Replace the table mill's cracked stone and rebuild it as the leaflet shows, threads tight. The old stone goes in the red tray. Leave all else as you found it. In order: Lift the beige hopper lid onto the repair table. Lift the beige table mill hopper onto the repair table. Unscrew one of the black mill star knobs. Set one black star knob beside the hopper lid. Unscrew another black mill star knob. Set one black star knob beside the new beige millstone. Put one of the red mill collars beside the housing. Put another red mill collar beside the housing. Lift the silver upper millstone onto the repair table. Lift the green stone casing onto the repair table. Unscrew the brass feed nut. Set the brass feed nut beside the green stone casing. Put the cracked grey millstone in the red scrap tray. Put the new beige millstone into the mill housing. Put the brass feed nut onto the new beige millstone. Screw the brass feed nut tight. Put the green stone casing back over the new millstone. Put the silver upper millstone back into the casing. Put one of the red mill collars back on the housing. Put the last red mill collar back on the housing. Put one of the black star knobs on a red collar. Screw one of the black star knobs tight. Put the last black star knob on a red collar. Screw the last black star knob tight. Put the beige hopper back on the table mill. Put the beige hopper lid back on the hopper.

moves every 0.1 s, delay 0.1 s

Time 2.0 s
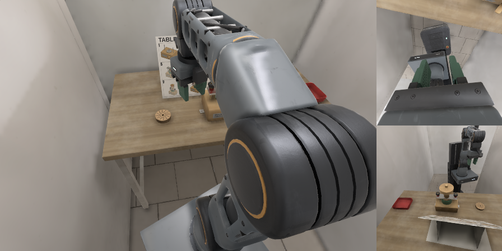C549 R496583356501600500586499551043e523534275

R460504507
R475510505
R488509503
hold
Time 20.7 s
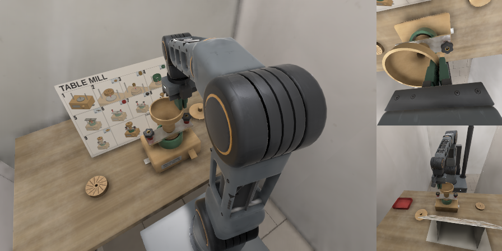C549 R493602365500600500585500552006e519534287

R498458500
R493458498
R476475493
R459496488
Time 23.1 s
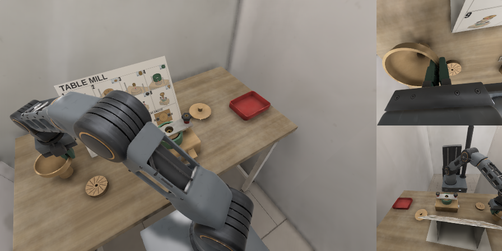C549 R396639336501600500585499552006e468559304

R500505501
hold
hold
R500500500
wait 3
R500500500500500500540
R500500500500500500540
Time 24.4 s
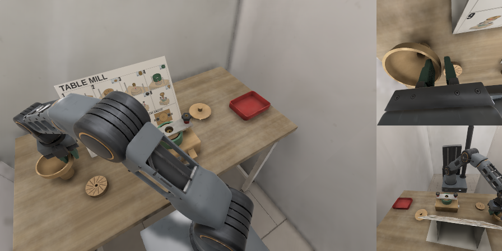C549 R396640336500600500585500552038e468559304

hold
hold
hold
R500492500
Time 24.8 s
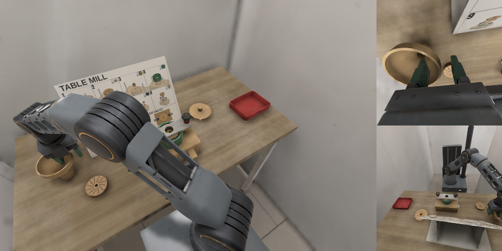C549 R396640336500600500585500552049e468559304

R501481500
R504468501
R508459503500502500500
R523461507500513500500
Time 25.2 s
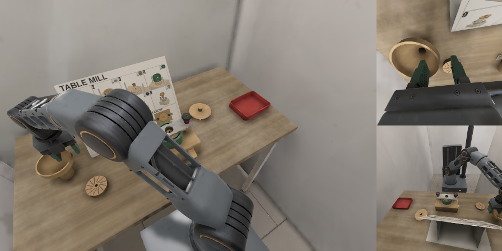C549 R397630336500600500586500552049e472555303

R540471512500527500500
R551481516500537500500
R555487518500541500500
R557490518500543500500
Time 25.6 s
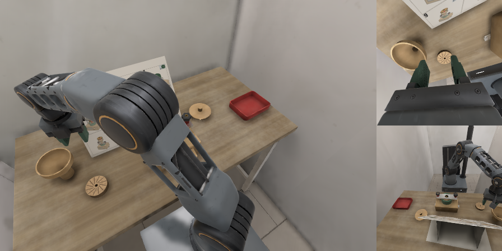C549 R418618343500600500600500503049e488544301

R558490517500545500500
R558490517499546500500
R557490518499547500500
R557490518500547499500
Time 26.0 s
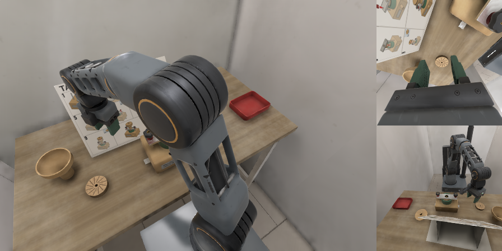C549 R440614350499600500584501446049e503537297

R558490518500547499500
R558490518500546499500
R558489518500546499500
R558489518500545499500
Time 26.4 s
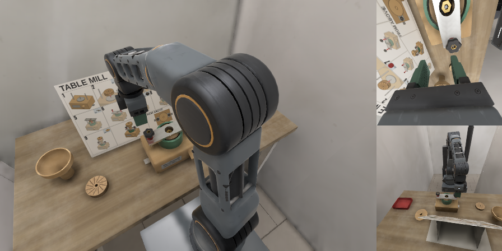C549 R465609358499600500529500404049e513535292

R558490518500543500500
R556495517500541500500
R553501516500539499500
R539516512500526499500
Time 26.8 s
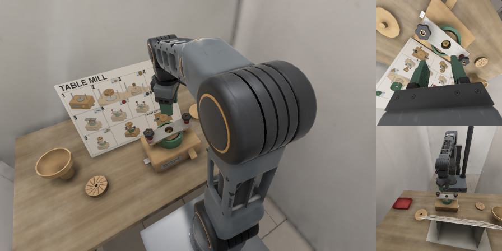C549 R489606366499600500466500406049e518534289

R521531507500510499500
R508537503
R502534502
R500527501
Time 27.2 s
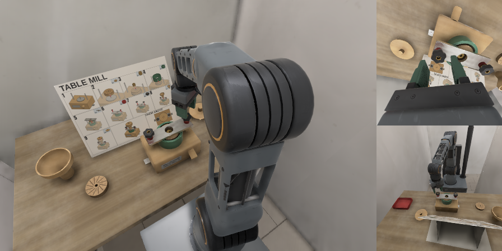C549 R498620369500600500452500412049e517535294

R500520500
R500511499
R500503500
hold
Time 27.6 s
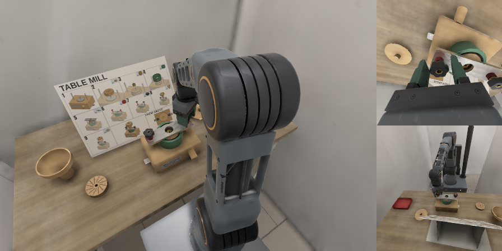C549 R498626369500600500452500412049e517535297

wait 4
R500500501500500500460
R499500501500500500460
R499500501500500500460
hold
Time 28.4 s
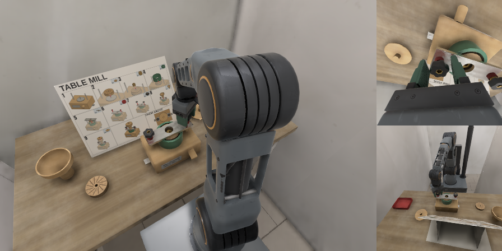C549 R497626369500600500452500412043e517535297

R500500500500500500460
R500500500500500500466
hold
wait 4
R500500500500476500500
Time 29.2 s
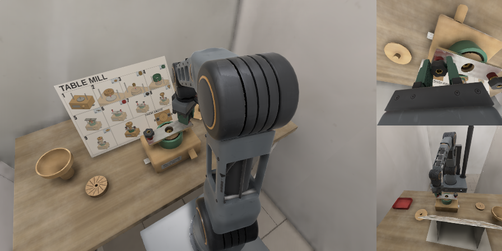C549 R497626369500600500452500412032e517535297

R500500500500453500500
R500500500500444500500
R500500500500443500500
R500500501500444499500
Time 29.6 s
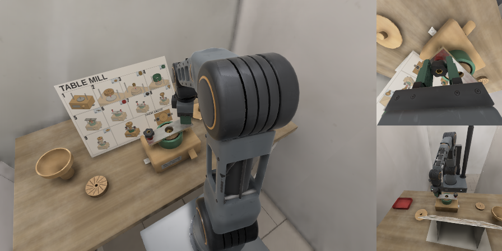C549 R497626369500600500517500401032e517535297

R500500501500444499500
R500500501500444499500
R500500501500444499500
R500500502500443499500
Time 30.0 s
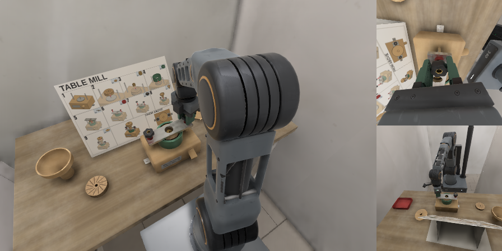C549 R497625369499600500585500448032e517535297

R500500502500443499500
R500500502501443499500
R499500502501444499500
R499500502501444499500
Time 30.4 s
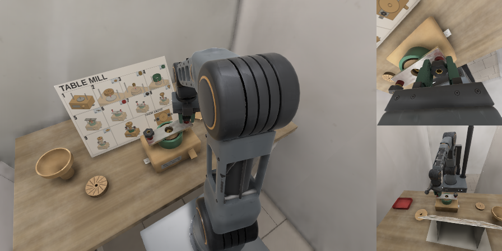C549 R498625369499600499595501531032e517535297

R499500502501444499500
R499500502501444499500
R498500502501443500500
R498500501501443500500
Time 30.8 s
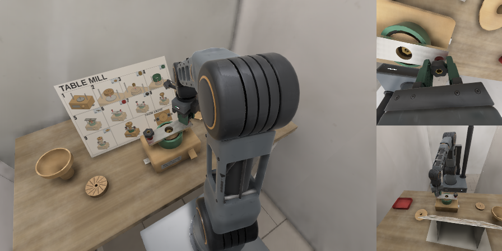C549 R498625369500600499539501592032e517535297

R498500501501444500500
R498500501501443500500
R498500501501443500500
R498500500501444500500
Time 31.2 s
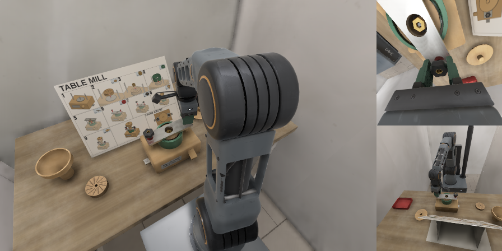C549 R498625369500600499446501584032e517535297

R498500500501444500500
R498500500501443500500
R498500500501447500500
R499500499501467500500
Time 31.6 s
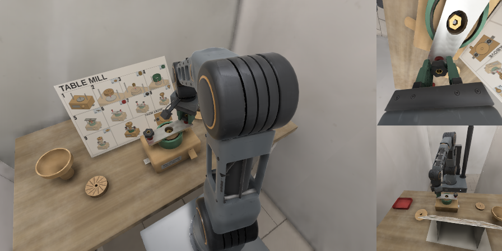C549 R498625369500600499403500526032e516535297

R499500499
hold
hold
R500500500500500500500
hold
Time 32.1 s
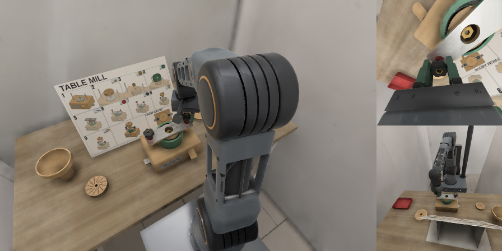C549 R498625369500600499400500507032e517535297

hold
hold
R500500499500500500514
hold
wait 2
